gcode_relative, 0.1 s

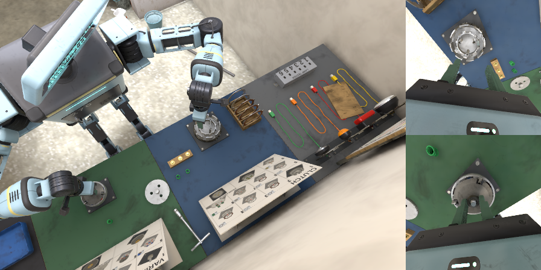R 388 -221 82, 0 -1 -100, -59 -81 1, 26. L 448 325 182, 1 1 -100, 64 -77 0, 58. Base. Camera 787 72 1053, -30 22 -93, 62 79 -1

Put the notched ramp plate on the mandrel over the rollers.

T1 G91 G1 X0.3 Y-0.2 Z-0.4 A0.0 B0.0 C0.1 S42.4
